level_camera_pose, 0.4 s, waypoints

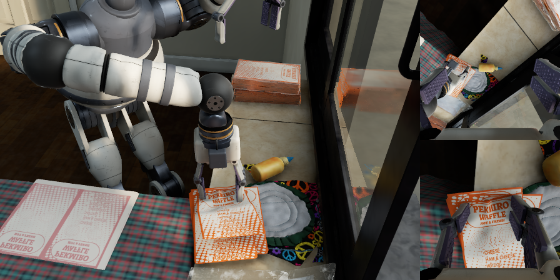R 25 592 609, 7 100 0, 100 -7 1, 63. L 74 329 784, 0 100 0, 80 0 60, 120. Camera 615, 0 61 80, 100 -1 0
R506648402507600500600493501063 L519582446500600500580500560120

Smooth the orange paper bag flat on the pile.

R506644402
